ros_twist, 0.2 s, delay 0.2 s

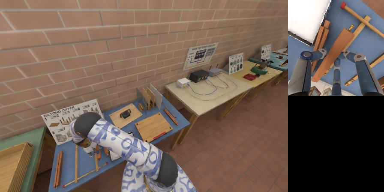R 437 317 783, 0 -9 -100, -1 100 -9, 17, tips 0 -27 147, 7 8 141, -8 8 141. Base. Camera 14 112 1617, 66 -35 -67, -47 -88 0

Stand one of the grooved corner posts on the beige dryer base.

twist: {linear: {x: -0.001, y: -0.001, z: 0.094}, angular: {x: -0.03, y: 0.01, z: 0.01}}
gripper: {position: 0.002}
thumb: {thumb_x: 0.000, thumb_y: 0.000, thumb_z: 0.000}
index: {index_x: 0.000, index_y: 0.000, index_z: 0.000}
middle: {middle_x: 0.000, middle_y: 0.000, middle_z: 0.000}
cmd_vel: {linear: {x: 0.000, y: 0.000}, angular: {z: 0.00}}
